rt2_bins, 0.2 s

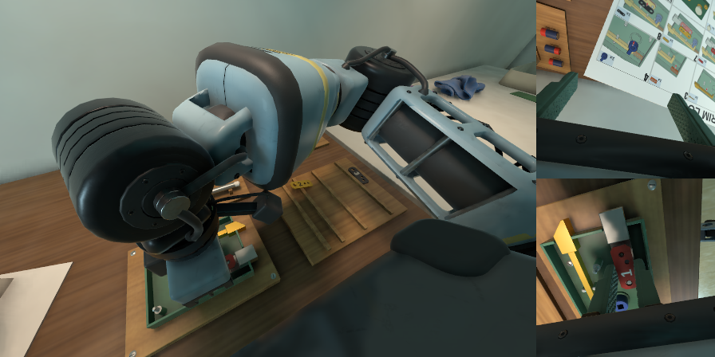R 340 -2 49, 0 -1 -100, -100 1 0, 21. L 397 300 317, 41 0 -91, 0 100 0, 110. Base. Head -27 48. Camera 229 -36 337, 60 -31 -74, -45 -89 0

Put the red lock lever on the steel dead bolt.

0 128 128 125 128 128 128 255 128 128 128 128 128 128 0 128 128 128 128 128
